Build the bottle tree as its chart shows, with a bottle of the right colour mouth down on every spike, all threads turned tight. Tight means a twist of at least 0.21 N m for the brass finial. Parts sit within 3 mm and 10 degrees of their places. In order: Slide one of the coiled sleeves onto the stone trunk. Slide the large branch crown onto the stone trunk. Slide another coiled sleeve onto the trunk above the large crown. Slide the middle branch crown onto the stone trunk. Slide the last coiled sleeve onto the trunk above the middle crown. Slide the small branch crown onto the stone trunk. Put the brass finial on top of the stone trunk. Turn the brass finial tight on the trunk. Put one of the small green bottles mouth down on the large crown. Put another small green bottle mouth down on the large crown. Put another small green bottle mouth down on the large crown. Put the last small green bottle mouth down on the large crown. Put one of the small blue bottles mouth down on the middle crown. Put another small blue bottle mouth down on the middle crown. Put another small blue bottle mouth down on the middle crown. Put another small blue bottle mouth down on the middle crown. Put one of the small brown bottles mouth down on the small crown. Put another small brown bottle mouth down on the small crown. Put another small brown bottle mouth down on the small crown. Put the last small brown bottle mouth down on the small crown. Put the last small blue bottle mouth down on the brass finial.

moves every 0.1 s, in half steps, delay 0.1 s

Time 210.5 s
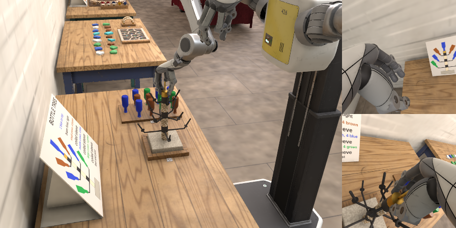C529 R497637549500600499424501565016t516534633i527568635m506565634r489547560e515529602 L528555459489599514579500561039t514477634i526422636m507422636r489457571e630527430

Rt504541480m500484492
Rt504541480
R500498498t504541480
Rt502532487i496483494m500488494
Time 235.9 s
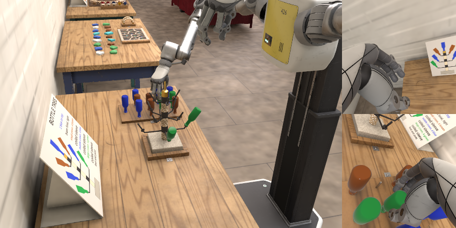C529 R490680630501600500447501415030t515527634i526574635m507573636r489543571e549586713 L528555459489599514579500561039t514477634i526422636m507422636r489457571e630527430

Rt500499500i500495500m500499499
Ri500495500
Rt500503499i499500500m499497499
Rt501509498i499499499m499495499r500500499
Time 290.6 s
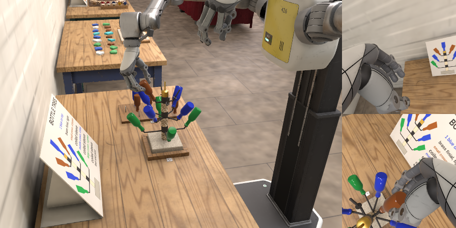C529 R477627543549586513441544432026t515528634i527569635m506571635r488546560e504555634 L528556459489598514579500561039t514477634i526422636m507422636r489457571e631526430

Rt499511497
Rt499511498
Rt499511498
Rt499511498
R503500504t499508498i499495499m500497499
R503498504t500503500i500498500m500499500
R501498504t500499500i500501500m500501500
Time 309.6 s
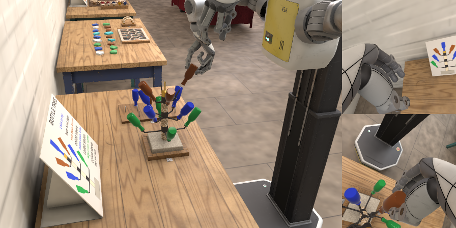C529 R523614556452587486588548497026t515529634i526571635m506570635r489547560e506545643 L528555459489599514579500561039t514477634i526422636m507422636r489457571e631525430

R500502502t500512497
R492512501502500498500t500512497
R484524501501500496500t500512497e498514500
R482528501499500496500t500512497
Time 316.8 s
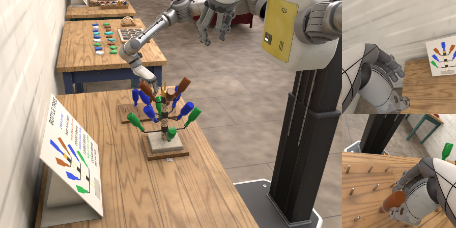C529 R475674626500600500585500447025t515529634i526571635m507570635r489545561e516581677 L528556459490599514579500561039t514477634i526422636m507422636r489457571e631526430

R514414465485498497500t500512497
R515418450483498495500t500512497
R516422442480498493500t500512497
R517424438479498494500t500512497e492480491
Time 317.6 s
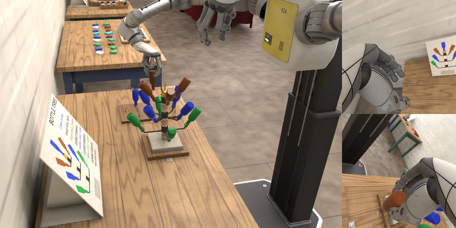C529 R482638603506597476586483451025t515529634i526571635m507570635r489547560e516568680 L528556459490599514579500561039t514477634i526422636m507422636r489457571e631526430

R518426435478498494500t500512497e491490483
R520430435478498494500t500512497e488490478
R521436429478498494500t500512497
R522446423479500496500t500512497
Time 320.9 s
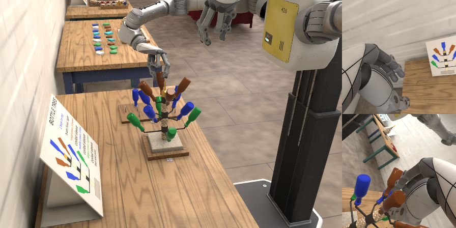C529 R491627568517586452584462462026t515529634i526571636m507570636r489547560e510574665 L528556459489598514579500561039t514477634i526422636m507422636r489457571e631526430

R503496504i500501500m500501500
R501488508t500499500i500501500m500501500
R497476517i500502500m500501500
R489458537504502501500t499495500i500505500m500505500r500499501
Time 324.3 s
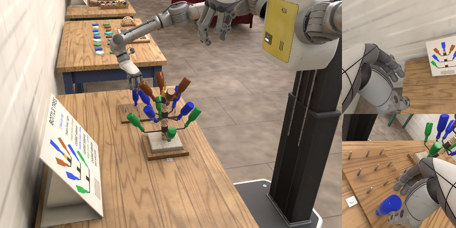C529 R457676637501600499568499427040t514522634i526578636m507579635r489544571e513588666 L528556459489599514579500561039t514477634i526422636m507422636r489457571e631526430

Rt501504500i500493500m500495500
Rt501504500i500493500m500495500
Rt500500499i500498499m500495500
Rm500495500
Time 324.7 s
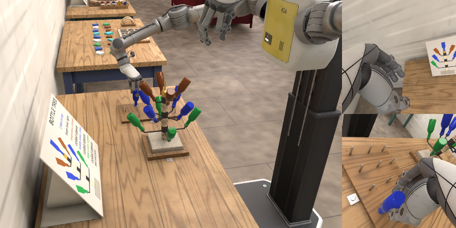C529 R457679637500600500569500427028t515527635i526571636m507572635r489544571e513590664 L528555459489598514579500561039t514477634i526422636m507422636r489457571e631526430

Rm500495500
Rt500503500i499497500m500499500
Rt501508499i499495499m500499498r500500499
Rt501510498m500498498r500500497
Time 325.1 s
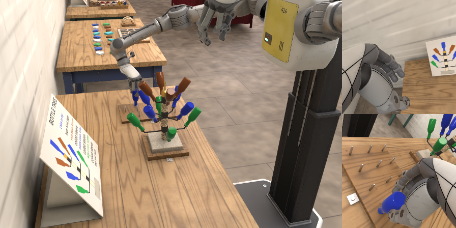C529 R457679637500600500569500427028t514525634i526570635m507568636r489544571e513590664 L528556459489599514579500561039t514477634i526422636m507422636r489457571e631526430

Rt501509499
Rt501509499i500495499m500497499r500500497
Rt501509499m500496499r500500497
Rt501509498i499494499r500500497
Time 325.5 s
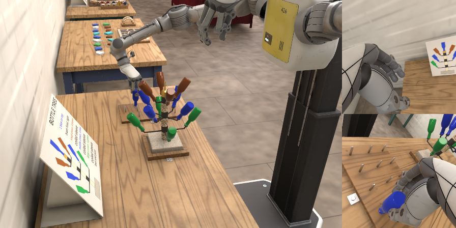C529 R457679637500600500568500427026t515527634i526570636m507569635r489544568e513590664 L528555459489599514579500561039t514477634i526422636m507422636r489457571e631526430

R504498501t501509498r500500497
Rt501509498r500501497
Rt501510498i499494498r500501497
R504478501t501510498r500501497e499484504
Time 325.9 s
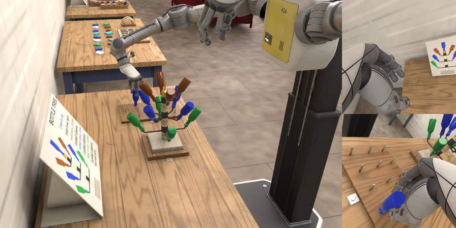C529 R457679637500600500569500427026t515527634i526569636m507569635r489544564e513590665 L528555459489599514579500561039t514477634i526422636m507422636r489457571e631526430

R504444501t501510498r500501498e501462526
R504420489t501511497i499493498e500450531
R506416468500498500500t501512497m500495498r500502499e495448515
R506420446500496500500t501512497
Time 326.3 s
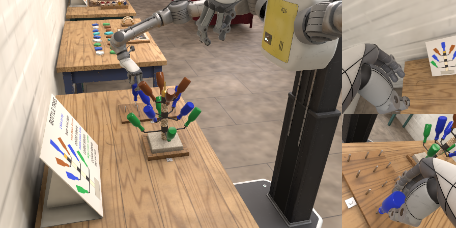C529 R458669636500600500568500427025t515527634i526569636m507569635r489545561e514582671 L528556459490599514579500561039t514477634i526422636m507422636r489457571e631526430

R507428429500494500500t501512497
R510436421500494498500t501512498
R511438419498494498500t501511498
R515438418498494500500t501511498e484472470
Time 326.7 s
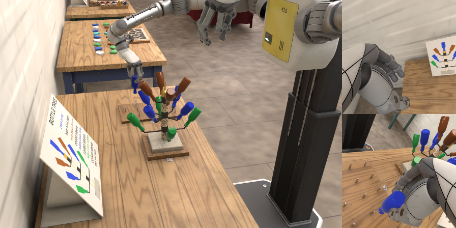C529 R459653622500600501571501430025t515527634i526569636m507568635r489547560e512573671 L528556459489599514579500561039t514477634i526422636m507422636r489457571e631526430

R518440421500494500500t501512497e483466464
R520438421500494500500t501512497m500496499
R521438419498494498500t501512497
R522438421498494498500t501511498
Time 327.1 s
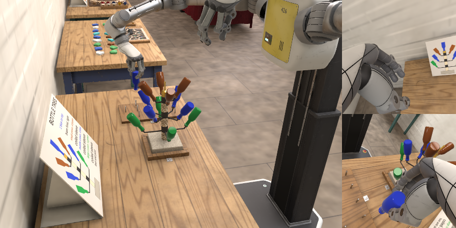C529 R462640604499600501575501433025t515527634i526569636m507568635r489547560e509565665 L528555459489599514579500561039t514477634i526422636m507422636r489457571e631526430

R524438422500494500500t501511497e486470456
R528440423500494500500t501511497e488470456
R531438425498494500500t501512497e490474459
R535438426498494500500t501512498e490474457
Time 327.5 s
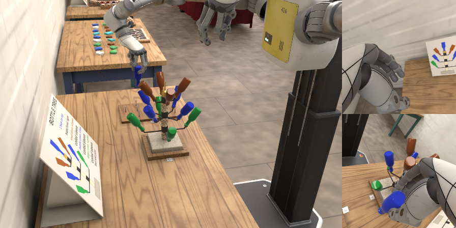C529 R467627586500600501577501437025t515527634i526569636m507568635r489547560e507559657 L528556459490599514579500561039t514477634i526422636m507422636r489457571e631526430

R539440428500494500500t501511498e492474455
R544442429500494498500t501511498e493474454
R546442432498494498500t501512497e497472460
R555446433498494500500t501512497e497472460
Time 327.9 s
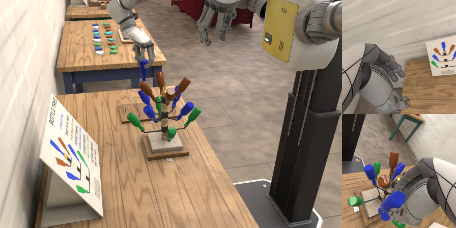C529 R475614569500600501580501440025t515527634i526569636m507568635r489547560e506552649 L528555459489598514579500561039t514477634i526422636m507422636r489457571e631526430

R561450436500494500500t501512497e499474462
R570456438500494500500t501511498e500478465
R577466445498494500500t501511498e501478471
R562478460498496498500t501511498
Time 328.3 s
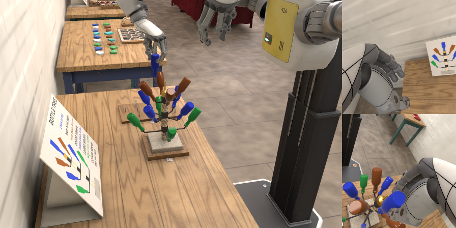C529 R489603554499600501583501444025t515527634i526569636m507569635r489547560e506545642 L528556459489598514579500561039t514477634i526422636m507422636r489457571e631526430

R530488484t501512497
R506496501t501512497
Rt501512497
Rt501511498i499492498
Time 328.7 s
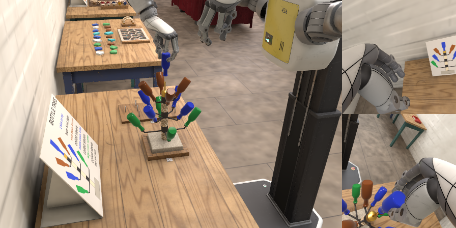C529 R497600548500600500584500446025t515527634i526569636m507569635r489547560e506543639 L528556459489598514579500561039t514477634i526422636m507422636r489457571e630526430

Rt501511498
R504500501t501511498
R500514500500500498500t501512498
R496530501499500494500t501512498
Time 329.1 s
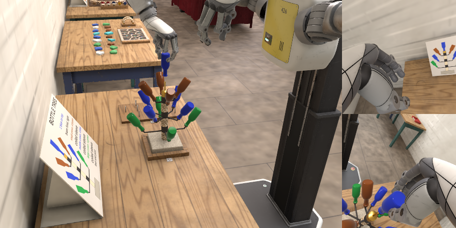C529 R497601549500600500584500446025t515527634i526569636m507568635r489547560e506543639 L528556459489598514579500561039t514477634i526422636m507422636r489457571e631526430

R496534503t501512497
R501530504t501512497
R503534504t501512497
R505538503e496518491
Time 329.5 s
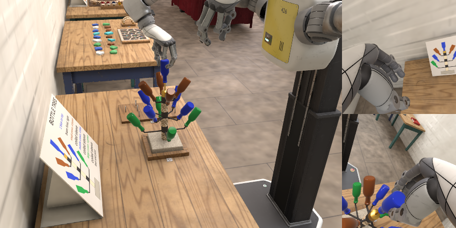C529 R496608548503600500584497446025t515527634i526569636m507568635r489547560e505549639 L528556459490599514579500561039t514477634i526422636m507422636r489457571e630526430

R504534501
R502524502
R501512504
hold
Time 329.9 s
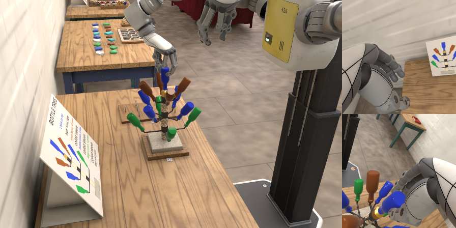C529 R496615548503600500584498446025t515527634i526569636m507568635r489547560e504552638 L528556459489598514579500561039t514477634i526422636m507422636r489457571e631526430

hold
hold
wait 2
R501500504
hold
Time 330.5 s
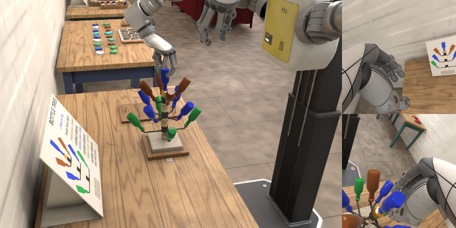C529 R496616548503600500584498446025t515527634i526569636m507568635r489547560e504552638 L528556459489598514579500561039t514477634i526422636m507422636r489457571e631526430

hold
hold
Rt501506499i499496499m500498499
R501498504t500499500i500499500m500499500
Ri500501500m500501500
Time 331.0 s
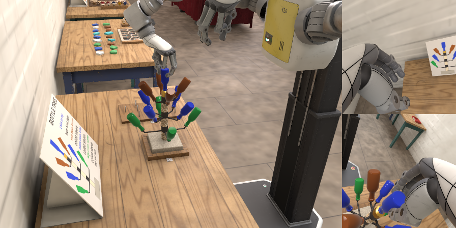C529 R496616548503600500584498446026t515527634i526569636m507569635r489547560e504552638 L528556459489598514579500561039t514477634i526422636m507422636r489457571e631526430

R502496502i500501500
R502486502t500500499i500501500m500502500
R501470504t500499500i500501500
R501442516t499495500i500505500m500505500
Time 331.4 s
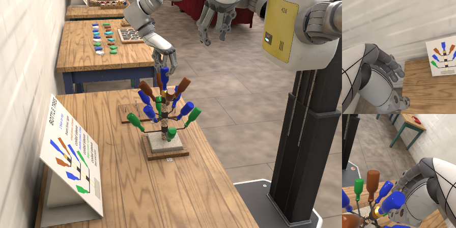C529 R496614548503600500584497446029t514525634i526571636m507570636r489547560e504552638 L528556459489598514579500561039t514477634i526422636m507422636r489457571e631526430

R502424534t499494500i499509500m500509500r500498505e506460521
R504444566t499496500e509468549
R506472597t500499500r500499506e515484579
R507488611t500502500r500499506e519494588
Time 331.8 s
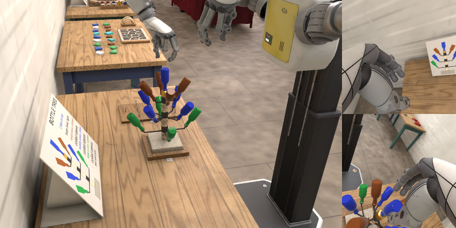C529 R496602558502600500584498446043t514520634i526579636m507579636r489545565e506545646 L528556459489598514579500561039t514477634i526422636m507422636r489457571e631526430

R505492613r500499505e522496583
R507488611r500499504e528494582
R507486600e530494574
R506490562
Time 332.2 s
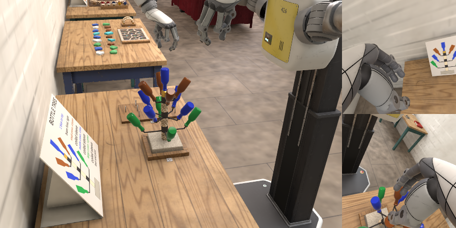C529 R497599582502600499584498446042t514522634i526580636m507579636r489544571e512542667 L528555459489598514579500561039t514477634i526422636m507422636r489457571e631526430

hold
hold
hold
R502500502
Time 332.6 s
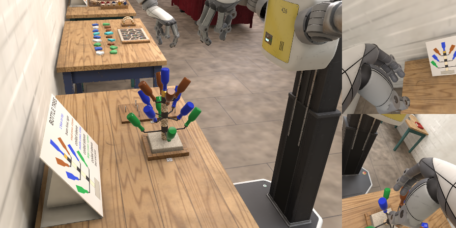C529 R497598587502600499584498446041t514522634i526580636m507579636r489544571e515542673 L528555459489598514579500561039t514477634i526422636m507422636r489457571e631526430

hold
hold
R503498506
hold
